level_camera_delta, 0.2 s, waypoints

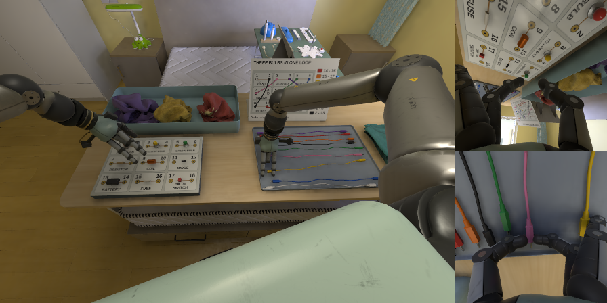R 171 678 459, 0 100 -1, 3 -1 -100, 7, tips 0 -14 129, 23 96 135, 0 10 130, -23 95 136. L -348 509 425, 43 86 26, -51 0 86, 23, tips 0 21 145, 23 -101 130, 0 -19 147, -23 -101 131. Base. Head -19 54. Camera 685, 0 81 58, 100 0 0

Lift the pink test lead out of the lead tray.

R500500501501500500493t500502499i500496503m500497498r500496503 L500500500500500500501t500500500i500498498m500500500r500498498 B500500500 E500500
